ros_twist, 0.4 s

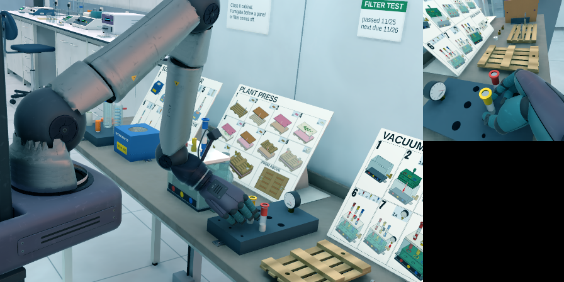R 518 -110 840, 69 -16 -71, -24 -97 0, 14, tips 16 27 124, 15 67 125, 6 44 74, -10 40 66, -21 39 60. Base. Camera -375 -707 1340, 74 61 -29, 65 -76 7

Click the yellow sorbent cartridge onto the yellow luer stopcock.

twist: {linear: {x: 0.002, y: 0.001, z: 0.001}, angular: {x: 0.00, y: 0.00, z: 0.00}}
gripper: {position: 0.004}
thumb: {thumb_x: -0.002, thumb_y: 0.020, thumb_z: 0.000}
index: {index_x: 0.000, index_y: -0.020, index_z: 0.000}
middle: {middle_x: 0.000, middle_y: 0.000, middle_z: 0.000}
ring: {ring_x: 0.000, ring_y: 0.000, ring_z: 0.000}
little: {little_x: 0.000, little_y: 0.000, little_z: 0.000}
cmd_vel: {linear: {x: 0.000, y: 0.000}, angular: {z: 0.000}}
